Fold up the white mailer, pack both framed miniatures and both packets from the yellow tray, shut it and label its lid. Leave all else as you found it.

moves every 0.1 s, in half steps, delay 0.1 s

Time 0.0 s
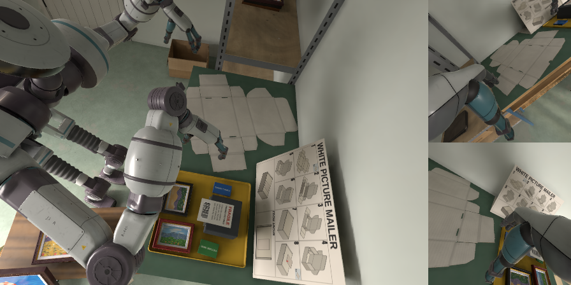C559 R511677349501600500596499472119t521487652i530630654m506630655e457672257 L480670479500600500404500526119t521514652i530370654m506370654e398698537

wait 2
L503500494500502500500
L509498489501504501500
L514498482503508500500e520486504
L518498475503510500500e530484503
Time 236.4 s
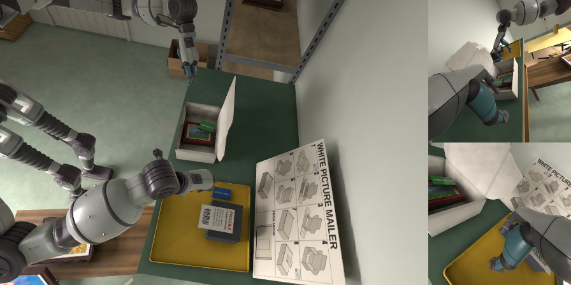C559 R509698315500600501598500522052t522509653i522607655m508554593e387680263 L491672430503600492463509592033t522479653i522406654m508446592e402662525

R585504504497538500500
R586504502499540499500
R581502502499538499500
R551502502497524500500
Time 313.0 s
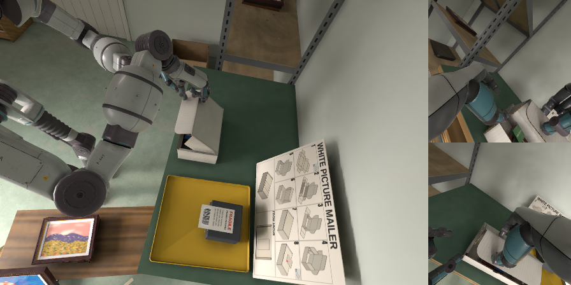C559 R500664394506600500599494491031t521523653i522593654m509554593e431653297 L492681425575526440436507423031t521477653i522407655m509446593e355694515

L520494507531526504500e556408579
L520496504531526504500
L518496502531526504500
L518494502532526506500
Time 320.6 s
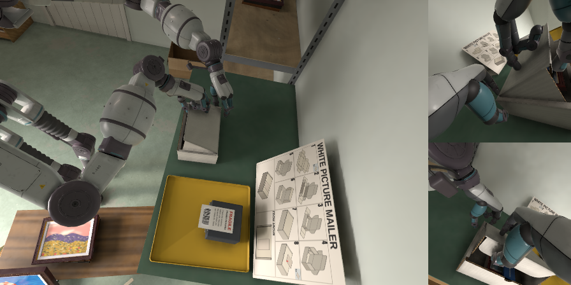C559 R503680393523597498597476489033t521523653i521597655m508554590e426660292 L531695407515596477447527580029t521477653i522410655m509446593e427639517

Rm500501497 Li500499500
R499502501500500503500 Li500499500
hold
R500504500t501504500i501494500
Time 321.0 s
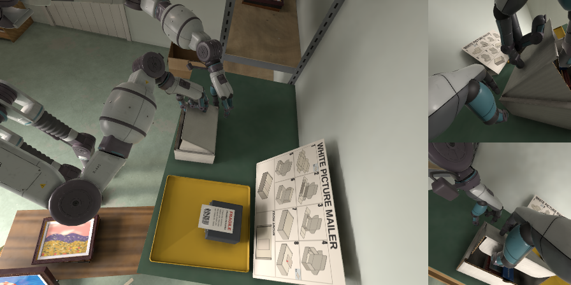C559 R501679393520598498597480489033t521523653i521597655m508555586e426659292 L531695407515596477447527580030t521477653i522407655m509446593e427639517

R499508499500496500500t500501500i500498500
R496514496500492497500t500499500i500501500m500500501
R493516495
R492518497t499500500i500501500
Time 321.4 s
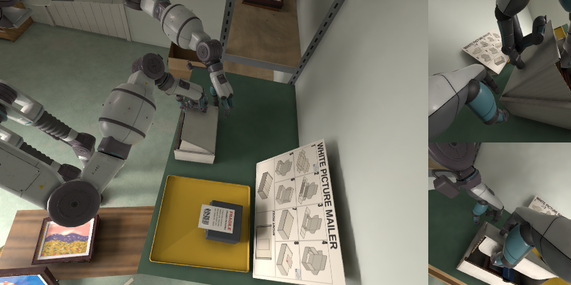C559 R501680393521598498597479492036t522521653i521598655m508555586e425660291 L531695407515596477447527580030t521477653i522407655m509446593e427639517

R493514498501500504500
R496510498500500506500t499499500i500501500
R497504497500500506500t500495499i501505500m500500502
R496504498500500508500t500490499i501508500m500499504
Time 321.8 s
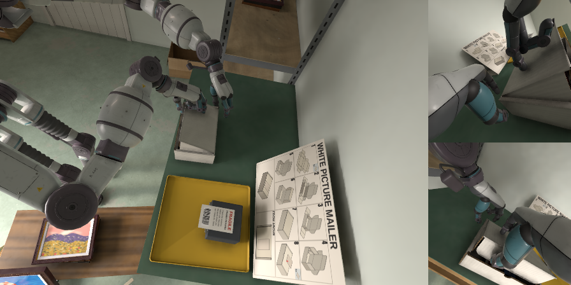C559 R499682393520598499598480493041t521517654i521602654m508555587e424661290 L531695407515596477447527580030t521477653i522407655m509446593e427639517

R496502498t500490499i501509500m500500504
R497502500500502506500t500493500i500507500m500500503
R497500500500500506500t500499501i500504500m500500502
R497500500500500506500
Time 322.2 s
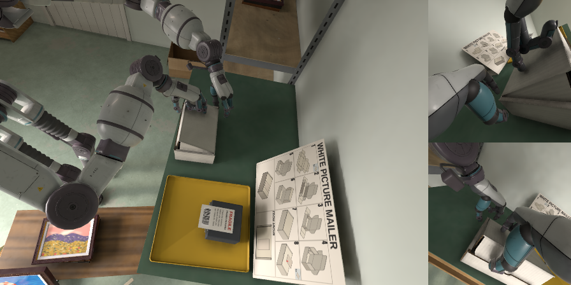C559 R498682393516599499598483493057t521506653i522612654m508555591e424661291 L531695407515596477447527580030t521477653i522407655m509446593e427639517

Ri501500500
Ri500498500
R500500500501500501500
Ri500496501
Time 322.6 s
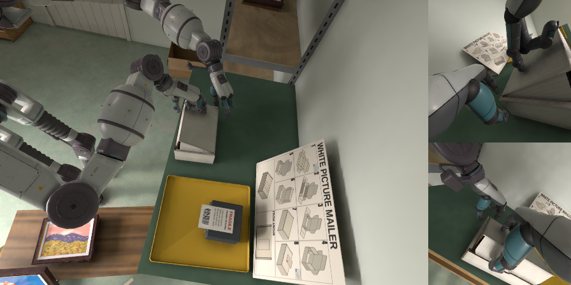C559 R497682393514599499599486493057t521507654i522614654m508554592e425661291 L531695407515596477447527580030t521477653i522407655m509446593e427639517

hold
Ri500495501
Ri500495500
Ri500495500
Ri500495500
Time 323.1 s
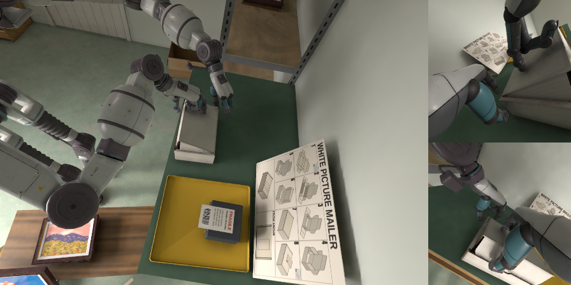C559 R497682393514599499599486493056t521507654i521611655m508554592e425661291 L531695407515596477447527580030t521477653i522407655m509446593e427639517

Ri500495500
hold
R500504500500500508500e506492503 L501486507
R506508500500500521500i501496500 L504466516
R506510500502500528500 L505450523
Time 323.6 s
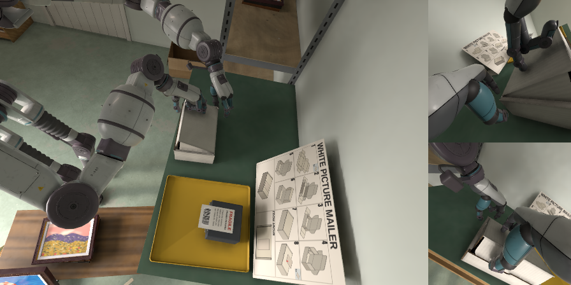C559 R497682393512599499599488493055t521507654i521610654m508554592e425660291 L531695408515596477447527580030t521477653i522407655m509446593e427638517

R504514502503498533500 L502448523500502500500
R501516501503498530500 L483448523503506503500
R503518500503500527500 L459448524507512505500e487462528
R501516501501500518500 L438452524511516506500
